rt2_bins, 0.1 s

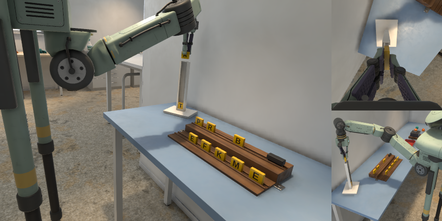R 726 302 1086, 0 0 -100, -79 -61 0, 9. Base. Camera 248 -659 1127, 36 88 -32, 93 -36 6

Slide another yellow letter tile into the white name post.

0 128 128 126 128 128 128 255 128 128 128
